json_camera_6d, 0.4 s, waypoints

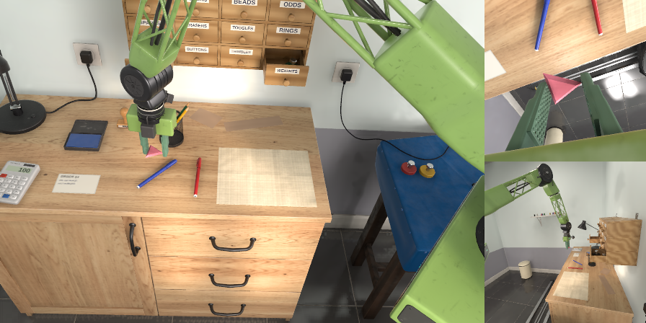R -228 -23 1112, -7 69 72, 99 13 -3, 41. Camera 1764, 6 -69 -72
{"arm": {"position": [-0.228, -0.023, 1.112], "rotation": [0.115, -0.710, 0.695, 0.991, 0.129, -0.033], "gripper": 0.041}}

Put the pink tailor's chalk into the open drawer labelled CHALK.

{"arm": {"position": [-0.238, -0.172, 1.073], "rotation": [0.047, -0.743, 0.667, 0.997, 0.077, 0.016], "gripper": 0.031}}
